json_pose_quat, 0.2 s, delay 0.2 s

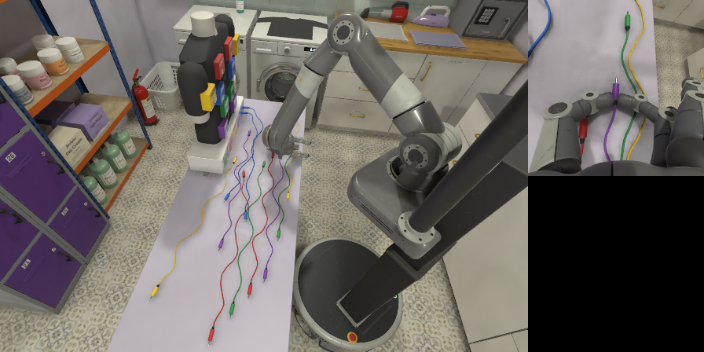R 570 60 12, 36 -52 -78, -69 -71 15, 4, tips 0 -15 158, 30 113 167, 0 12 161, -30 105 172. Base. Camera -99 689 887, 51 -39 -76, -58 -82 3
{"arm": {"position": [0.570, 0.060, 0.012], "rotation": [0.190, 0.883, -0.331, 0.275], "gripper": 0.004, "thumb": [0.000, -0.015, 0.158], "index": [0.030, 0.113, 0.167], "middle": [0.000, 0.012, 0.161], "ring": [-0.030, 0.105, 0.172]}, "base": [0.000, 0.000, 0.000]}

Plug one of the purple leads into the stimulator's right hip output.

{"arm": {"position": [0.610, 0.066, 0.052], "rotation": [0.185, 0.909, -0.208, 0.309], "gripper": 0.000, "thumb": [0.000, -0.006, 0.152], "index": [0.030, 0.099, 0.174], "middle": [0.000, -0.004, 0.151], "ring": [-0.030, 0.106, 0.171]}}
